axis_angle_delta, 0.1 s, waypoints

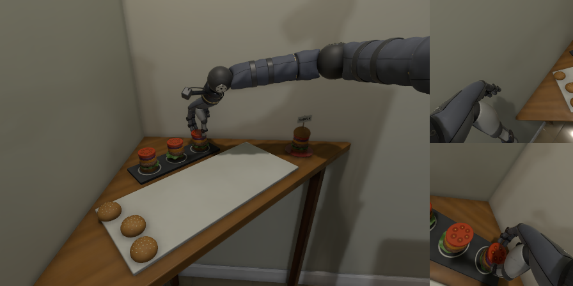R 663 -414 80, 0 0 -100, 87 -50 1, 44, tips 15 16 125, 23 76 125, 6 76 125, -10 41 62, -21 39 57. L 586 228 325, 0 0 -100, -100 0 0, 96, tips 15 12 123, 21 -106 124, 4 -106 125, -13 -107 122, -28 -104 102. Camera 292 272 443, 36 -80 -47, -91 -40 -1

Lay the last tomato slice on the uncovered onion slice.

right position: 0.0 0.0 1.0; rotation: 0.18 0.29 0.94 0.1; gripper: 5.9; thumb: 0.0 -0.8 0.0; index: 0.0 1.0 0.0; middle: 0.0 1.0 0.0; ring: 0.0 0.0 0.1; little: 0.0 0.0 0.1
left position: 0.0 -0.1 0.0; rotation: 0.03 -0.01 -1.00 0.2
